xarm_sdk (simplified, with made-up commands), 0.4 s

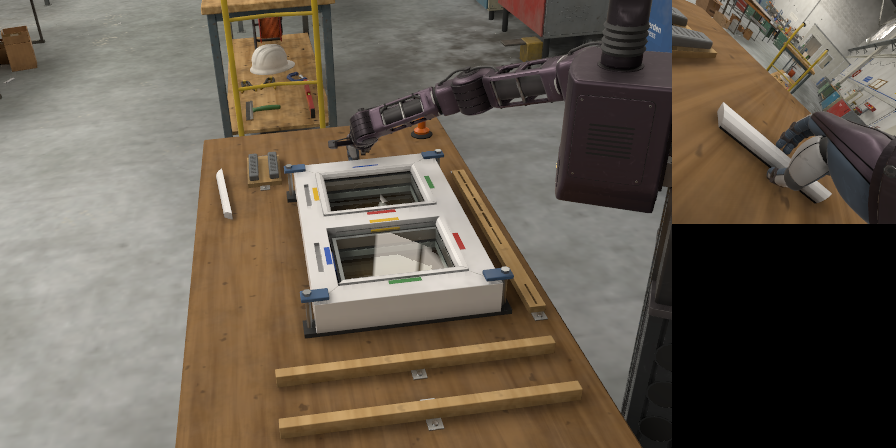R 659 -342 856, 10 -16 -98, 50 -85 19, 26, tips 12 21 105, 20 59 105, 5 60 105, -9 34 55, -18 33 50. Base. Camera 3 1165 1675, 37 -77 -52, -91 -40 -5
arm.set_servo_cartesian([659.0, -341.7, 856.2, 169.0, -0.2, 30.6])
arm.set_gripper_position(278)
arm.move_thumb(12.5, 20.6, 104.6)
arm.move_index(19.6, 59.4, 105.2)
arm.move_middle(5.3, 59.8, 105.2)
arm.move_ring(-8.7, 33.8, 55.3)
arm.move_little(-18.2, 33.1, 49.6)
base.move(0.0, 0.0, 0.0)

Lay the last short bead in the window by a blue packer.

arm.set_servo_cartesian([658.8, -342.2, 853.7, 169.0, -0.1, 30.5])
arm.set_gripper_position(185)
arm.move_thumb(12.3, 24.7, 104.5)
arm.move_index(19.6, 54.3, 105.2)
arm.move_middle(5.3, 54.8, 105.2)
arm.move_ring(-8.7, 33.8, 55.2)
arm.move_little(-17.9, 33.1, 49.7)
base.move(0.2, -0.1, 0.0)
